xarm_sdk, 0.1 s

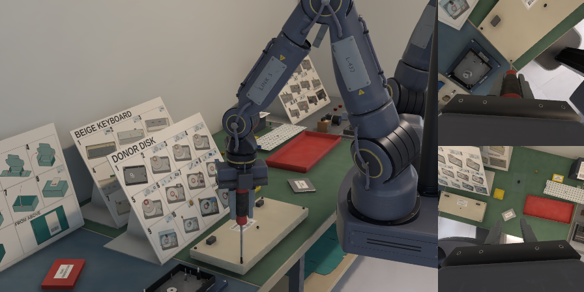R 327 -327 463, 39 5 -92, 15 -99 1, 38. L 360 256 167, 1 1 -100, -85 -53 -1, 29. Base. Camera -45 1360 754, 36 -87 -34, -93 -37 -2
right.set_servo_cartesian([327.1, -326.7, 463.5, 179.6, -23.1, 8.9])
right.set_gripper_position(296)
left.set_servo_cartesian([360.0, 256.3, 167.1, -179.6, 0.1, -58.2])
left.set_gripper_position(222)
base.move(0.0, 0.0, 0.0)

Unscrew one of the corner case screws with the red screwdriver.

right.set_servo_cartesian([327.2, -326.9, 463.6, 179.6, -23.0, 8.9])
left.set_servo_cartesian([359.9, 255.4, 165.6, -179.9, -0.4, -27.2])
left.set_gripper_position(4)
